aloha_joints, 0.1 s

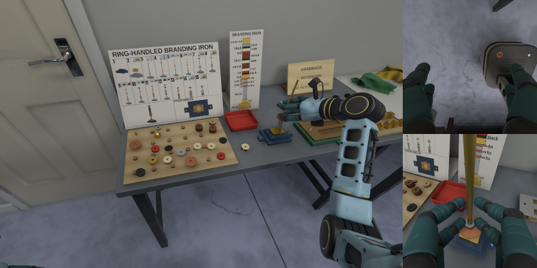R joints 19 21 29 103 50 -85 54, 572 -405 916, 79 30 -53, 35 -93 0, 12, tips 19 -14 131, 19 14 131, -19 14 131, -19 -15 131. L joints 85 114 -105 143 -105 76 -59, 251 369 789, 0 0 -100, 0 -100 0, 112, tips 19 66 131, 19 -66 131, -19 -66 131, -19 66 131. Torso joints 600. Base. Head -12 45. Camera 131 -17 1302, 69 -15 -71, -21 -98 0
[1.477, 1.986, -1.838, 2.503, -1.835, 1.332, -1.027, 1.00, 0.019, 0.066, 0.131, 0.019, -0.066, 0.131, -0.019, -0.066, 0.131, -0.019, 0.066, 0.131, 0.337, 0.372, 0.506, 1.796, 0.874, -1.479, 0.949, 0.10, 0.019, -0.014, 0.131, 0.019, 0.014, 0.131, -0.019, 0.014, 0.131, -0.019, -0.015, 0.131, 0.600, 0.000, 0.000, 0.000, -0.208, 0.784]

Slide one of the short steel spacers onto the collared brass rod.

[1.477, 1.986, -1.838, 2.503, -1.835, 1.332, -1.027, 1.00, 0.019, 0.066, 0.131, 0.019, -0.066, 0.131, -0.019, -0.066, 0.131, -0.019, 0.066, 0.131, 0.330, 0.368, 0.507, 1.794, 0.872, -1.470, 0.942, 0.11, 0.019, -0.014, 0.131, 0.019, 0.014, 0.131, -0.019, 0.005, 0.128, -0.019, -0.005, 0.128, 0.600, 0.000, 0.000, 0.000, -0.207, 0.784]
